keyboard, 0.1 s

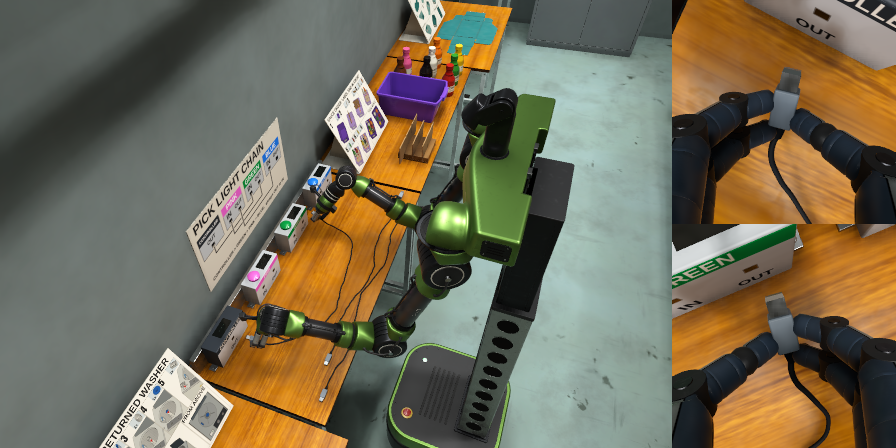R -147 1391 1363, -31 90 30, 64 -4 77, 8, tips 0 -12 144, 12 14 146, -12 13 146. L -337 1409 844, -42 91 -2, 0 2 100, 8, tips 0 12 144, 12 -14 146, -12 -12 146. Base. Camera 1498, -4 73 69, 100 6 0

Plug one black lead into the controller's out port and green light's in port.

R> a11 f9 s15 q1 x8 L> a8 f6 w2 e3 x8
